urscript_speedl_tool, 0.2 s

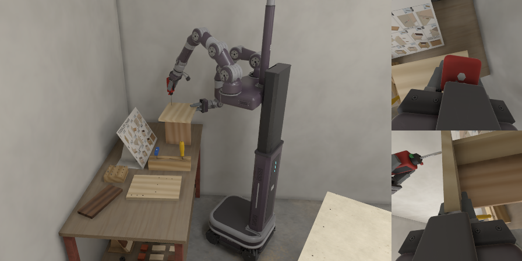R -29 877 2095, -90 1 -44, 0 100 1, 22. L -174 725 2112, -35 90 25, 52 -4 85, 46. Base. Camera 1908, 0 45 89, 100 0 0

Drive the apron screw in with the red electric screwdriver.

speedl(in_tool([0.000, 0.000, 0.000, 0.00, 0.00, 0.00]), a=5) # right
rq_move(255) # right
speedl(in_tool([0.000, 0.000, 0.000, 0.00, 0.00, 0.00]), a=5) # left
rq_move(158) # left
set_base([0.000, 0.000, 0.00])
